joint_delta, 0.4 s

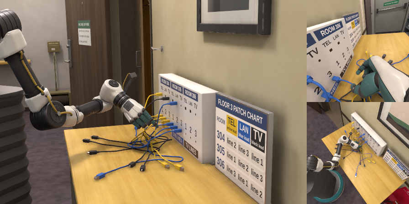R joints 12 14 82 -43 -94 146, 432 -500 101, 49 -53 -69, -73 -68 2, 17, tips 15 25 124, 15 69 125, 6 44 74, -10 40 66, -21 39 59. Torso joints 444. Base. Camera -933 -1306 496, 84 50 -19, 51 -86 -2

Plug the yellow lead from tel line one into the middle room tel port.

R455576597647498349499t500500500i500500500m500500500r500500500l500500500 B500500500
